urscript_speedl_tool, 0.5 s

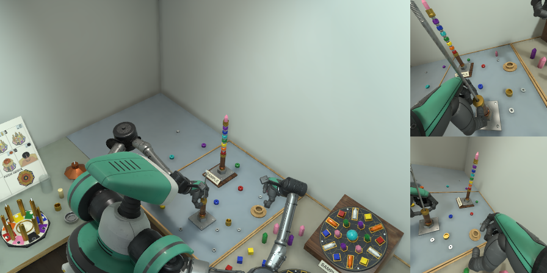R 269 1290 1184, -32 95 1, 3 0 100, 24, tips 17 20 106, 17 74 108, 6 44 74, -10 40 66, -21 40 59. L 43 1393 1246, 27 95 -14, -43 -1 -90, 10, tips 17 -29 106, 18 -64 108, 7 -44 69, -10 -40 61, -21 -40 55. Base. Camera 2257, 2 64 77, 100 -4 0

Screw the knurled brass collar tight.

speedl(in_tool([0.000, 0.000, 0.000, 0.00, 0.00, 0.00]), a=5) # right
rq_move(190) # right
set_thumb([0.000, 0.000, 0.000]) # right
set_index([0.000, 0.000, 0.000]) # right
set_middle([0.000, 0.000, 0.000]) # right
set_ring([0.000, 0.000, 0.000]) # right
set_little([0.000, 0.000, 0.000]) # right
speedl(in_tool([0.000, 0.005, 0.000, -0.43, -0.01, 1.30]), a=5) # left
rq_move(255) # left
set_thumb([0.000, 0.000, 0.000]) # left
set_index([0.000, 0.000, 0.000]) # left
set_middle([0.000, 0.000, -0.008]) # left
set_ring([0.000, -0.001, -0.006]) # left
set_little([-0.001, -0.002, -0.005]) # left
set_base([0.000, 0.000, 0.000])
